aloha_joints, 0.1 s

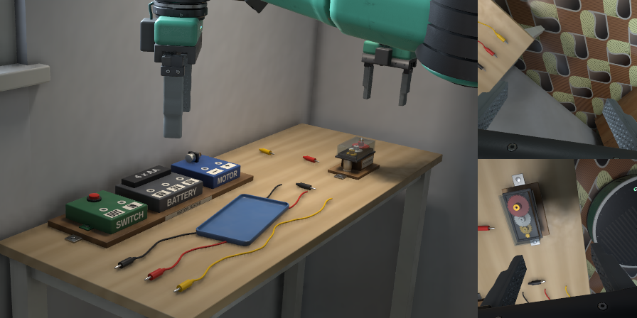R joints 26 109 -74 138 64 -47 -14, 237 -470 196, 0 0 -100, -83 55 0, 75. L joints 76 46 -73 93 81 -98 44, 632 284 334, 0 0 -100, 0 100 0, 110. Torso joints 751. Base. Camera 554 1164 572, 0 -95 -31, -100 -2 5
[1.331, 0.811, -1.268, 1.619, 1.411, -1.704, 0.772, 1.00, 0.462, 1.903, -1.295, 2.408, 1.114, -0.819, -0.246, 0.68, 0.751, 0.000, 0.000, 0.000]

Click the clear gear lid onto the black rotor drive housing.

done
